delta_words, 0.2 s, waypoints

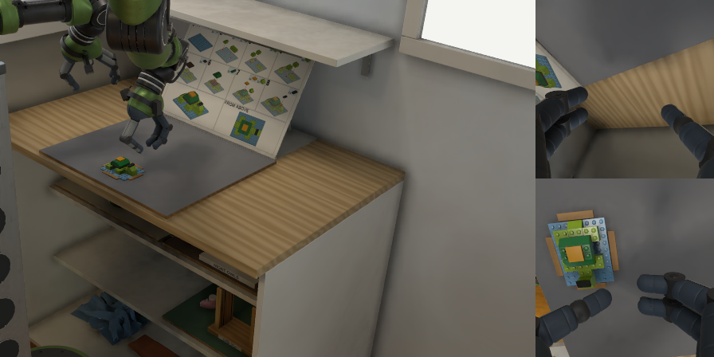R -223 721 1487, 2 100 1, 63 -2 78, 22, tips 0 -20 130, 12 19 131, -12 19 130. L -371 618 1636, 12 87 49, -94 25 -22, 74, tips 0 46 145, 12 -45 147, -12 -45 146. Base. Camera 779, 4 46 89, 100 -8 0

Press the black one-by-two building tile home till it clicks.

R right 3 up 2 away 4 ccw 1 open 1t500499500i500500500m500499500 L right 0 open 1t500500500i500500500m500500500
